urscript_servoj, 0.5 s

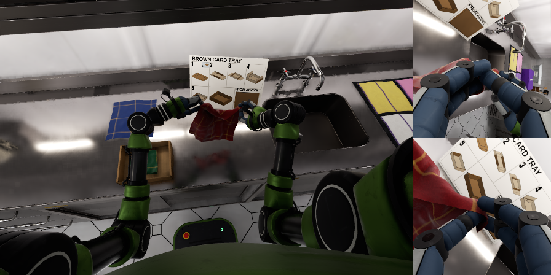R joints 16 -2 124 39 -105 17, 560 -230 299, 85 19 -49, 49 -61 62, 0, tips 0 -6 146, 12 4 147, -12 3 148. L joints -10 3 111 85 -58 97, 565 -50 354, 47 -73 -51, 0 -57 82, 0, tips 0 5 146, 12 0 146, -12 -5 148. Torso joints 840. Base. Camera 98 -10 928, 48 -7 -88, -15 -99 0
servoj([0.2862, -0.0357, 2.1566, 0.6830, -1.8338, 0.2933]) # right
rq_move(255) # right
set_thumb([0.000, -0.006, 0.146]) # right
set_index([0.012, 0.004, 0.147]) # right
set_middle([-0.012, 0.003, 0.148]) # right
servoj([-0.1763, 0.0468, 1.9300, 1.4845, -1.0160, 1.6865]) # left
rq_move(255) # left
set_thumb([0.000, 0.005, 0.146]) # left
set_index([0.012, 0.000, 0.146]) # left
set_middle([-0.012, -0.005, 0.148]) # left
set_torso([0.840])
set_base([0.000, 0.000, 0.0000])

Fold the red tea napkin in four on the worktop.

servoj([0.1846, -0.0558, 2.2092, 0.2957, -1.7858, 0.1248]) # right
set_thumb([0.000, 0.009, 0.139]) # right
set_index([0.012, -0.007, 0.142]) # right
set_middle([-0.012, -0.011, 0.141]) # right
servoj([-0.1417, 0.0267, 1.8418, 1.5616, -1.0437, 1.5592]) # left
set_thumb([0.000, -0.009, 0.138]) # left
set_index([0.012, 0.010, 0.141]) # left
set_middle([-0.012, 0.010, 0.141]) # left
set_base([0.000, 0.000, -0.0003])
